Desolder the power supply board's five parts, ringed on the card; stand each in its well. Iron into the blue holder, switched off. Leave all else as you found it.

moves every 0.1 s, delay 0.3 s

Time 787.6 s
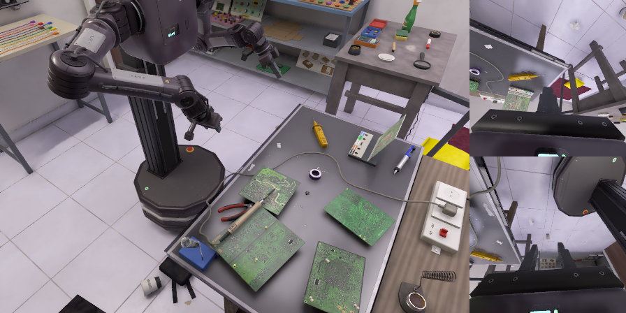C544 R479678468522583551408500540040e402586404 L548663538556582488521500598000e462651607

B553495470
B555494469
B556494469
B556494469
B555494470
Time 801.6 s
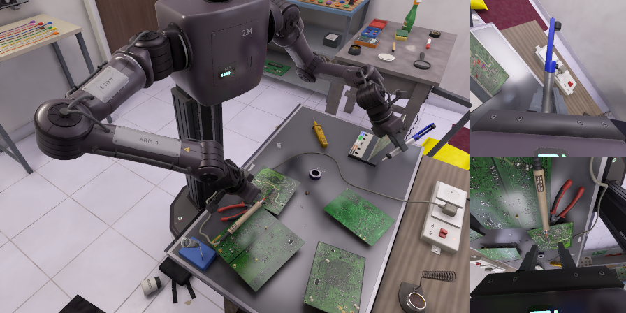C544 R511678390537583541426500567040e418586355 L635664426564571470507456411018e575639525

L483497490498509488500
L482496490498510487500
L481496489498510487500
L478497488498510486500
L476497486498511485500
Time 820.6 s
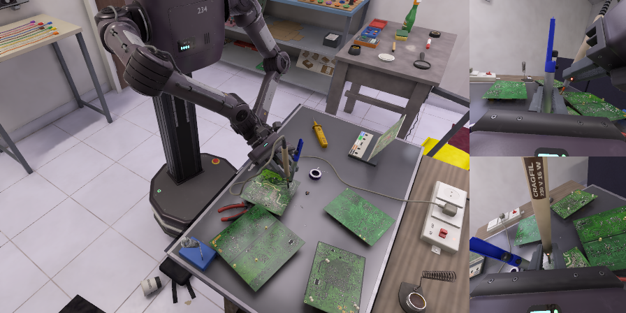C544 R540674408565554447427526437017e448583404 L548682419539492408408489462018e540646540

hold
hold
hold
hold
hold
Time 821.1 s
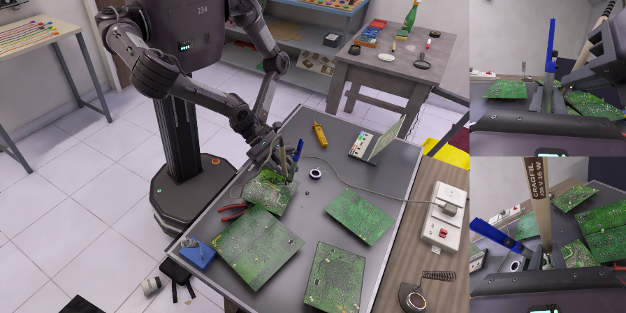C544 R539677412565554447427526437017e450586406 L547682419539491408408489462018e540646540

L498499501
hold
hold
hold
hold
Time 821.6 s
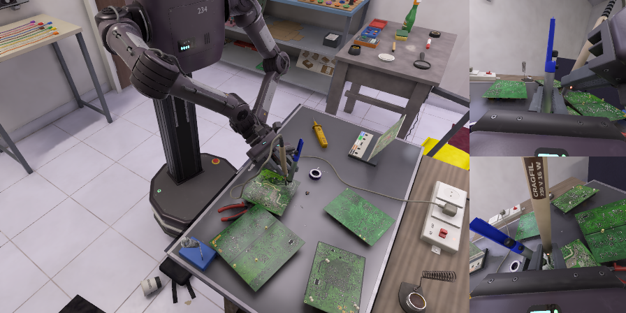C544 R539677412565554447427526437017e450586406 L547682419539491408408489462018e540646540

hold
hold
hold
hold
hold
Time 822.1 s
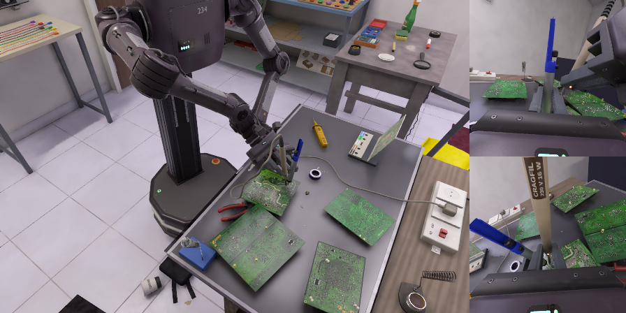C544 R539677412565554447427526437017e450586406 L547682419539491408408489462018e540646540

hold
hold
hold
hold
hold
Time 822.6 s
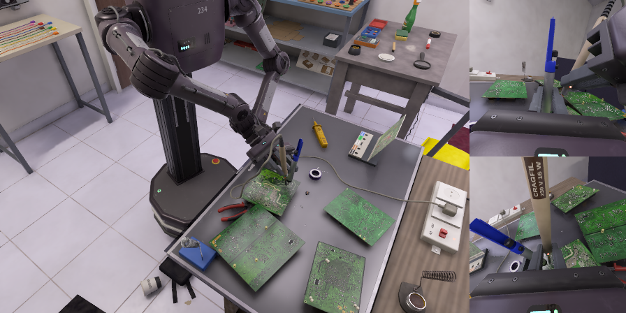C544 R539677412565554447427526437017e450586406 L547682419539491408408489462018e540646540

hold
hold
hold
hold
hold
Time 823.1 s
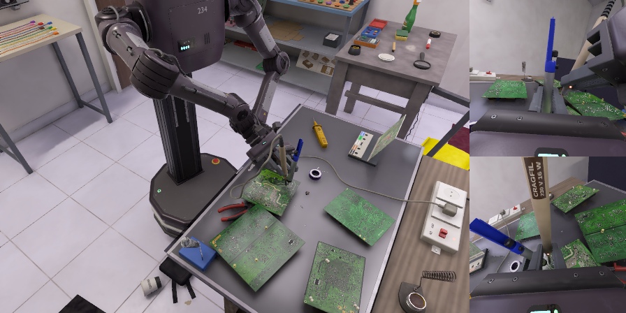C544 R539677412565554447427526437017e450586406 L547682419539491408408489462018e540646540

hold
hold
hold
hold
hold
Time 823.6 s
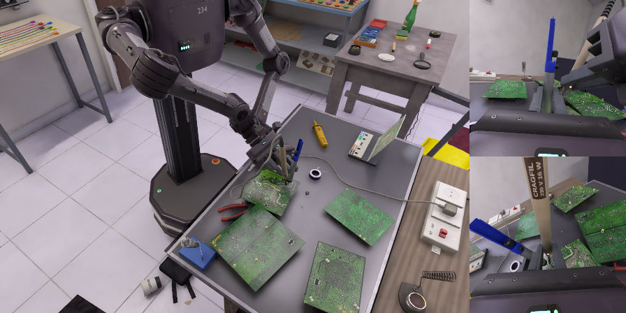C544 R539677412565554447427526437017e450586406 L547682419539491408408489462018e540646540

hold
hold
hold
hold
hold
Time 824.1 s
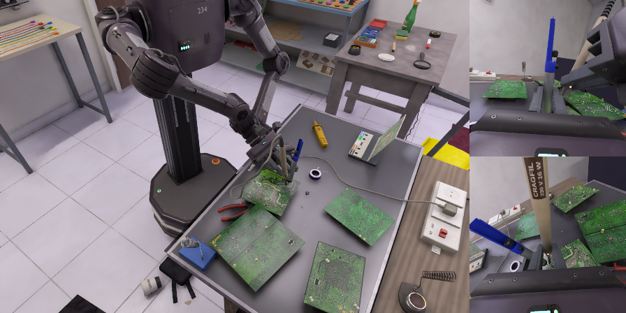C544 R539677412565554447427526437017e450586406 L547682419539491408408489462018e540646540

hold
hold
hold
hold
hold
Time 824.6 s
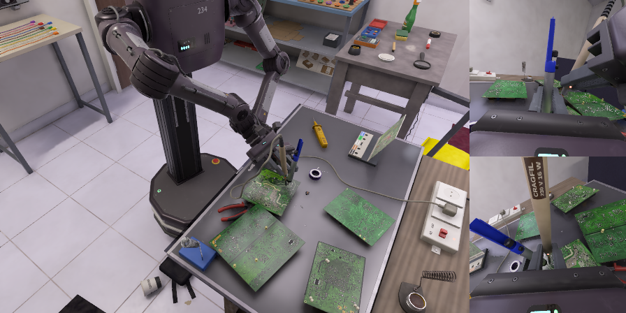C544 R539677412565554447427526437017e450586406 L547682419539491408408489462018e540646540

hold
hold
hold
hold
hold
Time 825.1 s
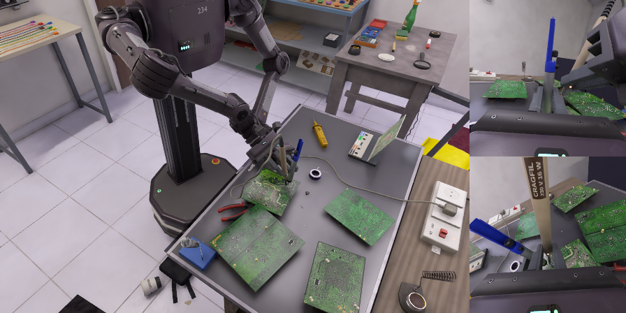C544 R539677412565554447427526437017e450586406 L547682419539491408408489462018e540646540

hold
hold
hold
hold
hold
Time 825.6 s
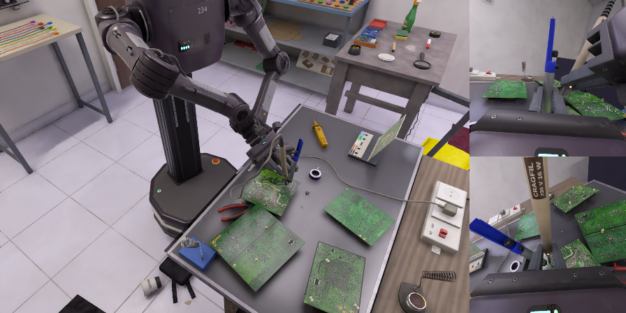C544 R539677412565554447427526437017e450586406 L547682419539491408408489462018e540646540

hold
hold
hold
hold
hold
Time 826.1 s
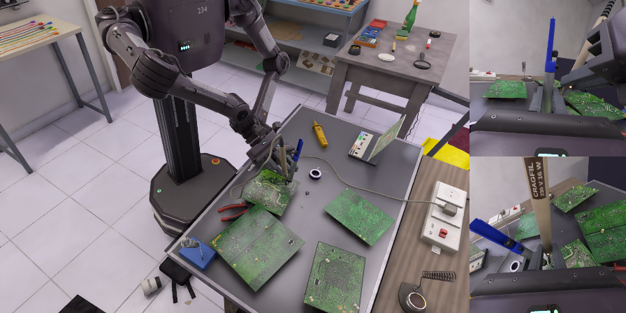C544 R539677412565554447427526437017e450586406 L547682419539491408408489462018e540646540

hold
hold
hold
hold
hold
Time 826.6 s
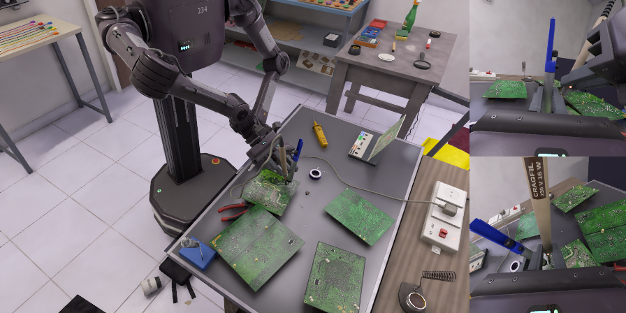C544 R539677412565554447427526437017e450586406 L547682419539491408408489462018e540646540

hold
hold
hold
hold
hold
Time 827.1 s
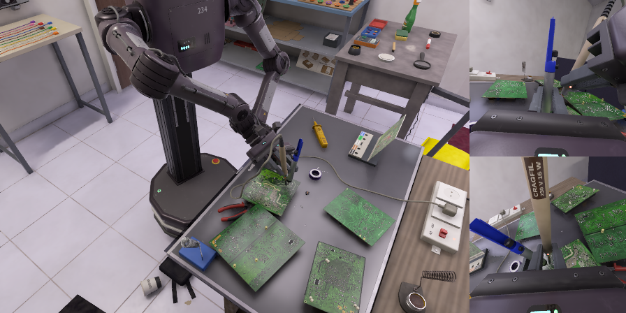C544 R539677412565554447427526437017e450586406 L547682419539491408408489462018e540646540

hold
hold
hold
hold
hold
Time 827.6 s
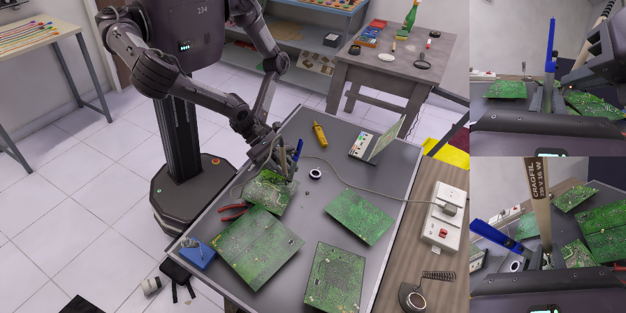C544 R539677412565554447427526437017e450586406 L547682419539491408408489462018e540646540

hold
hold
hold
hold
hold
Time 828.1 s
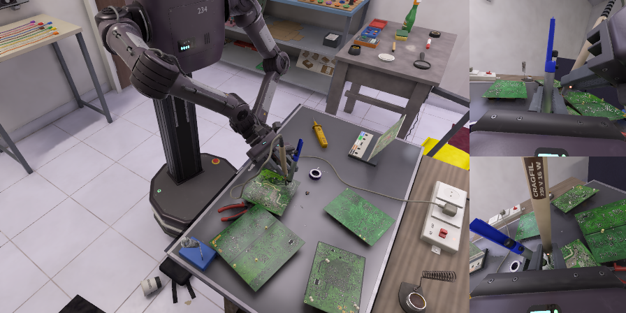C544 R539677412565554447427526437017e450586406 L547682419539491408408489462018e540646540

hold
hold
hold
hold
hold
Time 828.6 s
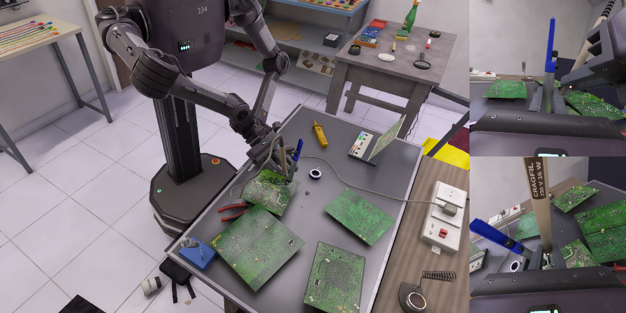C544 R539677412565554447427526437017e450586406 L547682419539491408408489462018e540646540

hold
hold
hold
hold
hold
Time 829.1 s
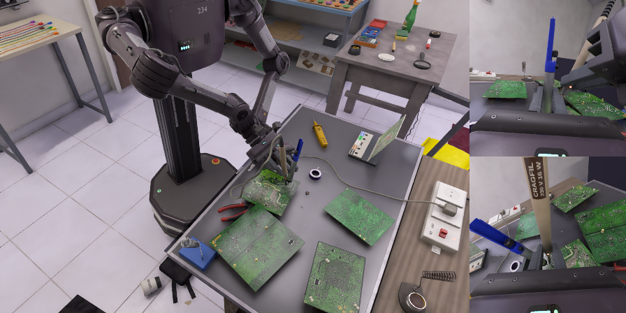C544 R539677412565554447427526437017e450586406 L547682419539491408408489462018e540646540

hold
hold
hold
hold
hold
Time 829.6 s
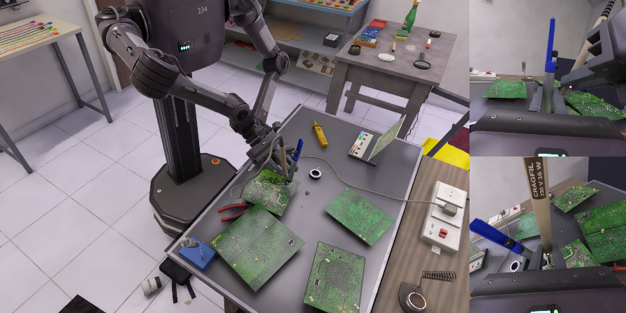C544 R539677412565554447427526437017e450586406 L547682419539491408408489462018e540646540

hold
hold
hold
hold
hold
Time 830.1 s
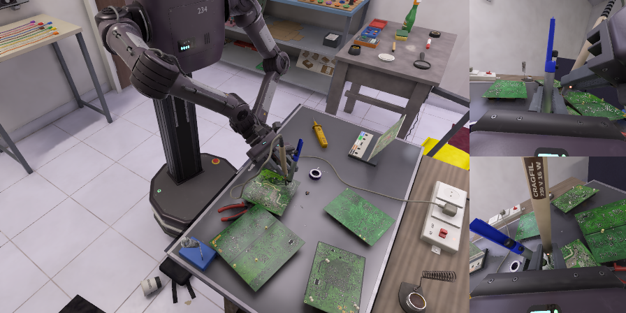C544 R539677412565554447427526437017e450586406 L547682419539491408408489462018e540646540

hold
hold
hold
hold
hold
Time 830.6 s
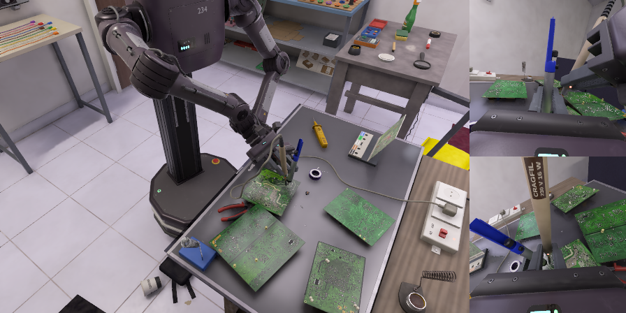C544 R539677412565554447427526437017e450586406 L547682419539491408408489462018e540646540

hold
hold
hold
hold
hold
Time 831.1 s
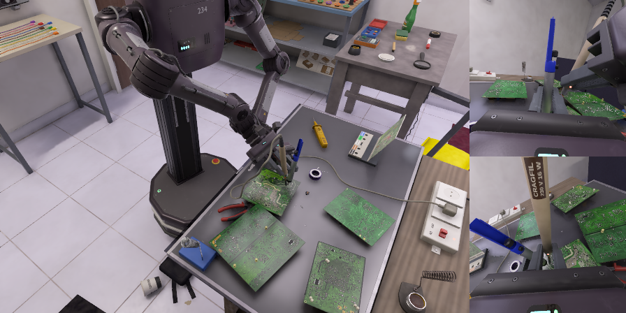C544 R539677412565554447427526437017e450586406 L547682419539491408408489462018e540646540

hold
hold
hold
hold
hold
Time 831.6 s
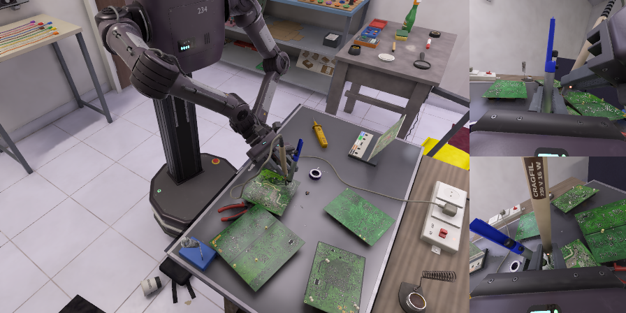C544 R539677412565554447427526437017e450586406 L547682419539491408408489462018e540646540

hold
hold
hold
hold
hold
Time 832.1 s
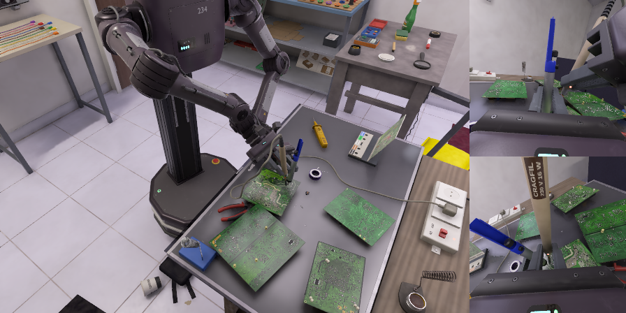C544 R539677412565554447427526437017e450586406 L547682419539491408408489462018e540646540

hold
hold
hold
hold
hold
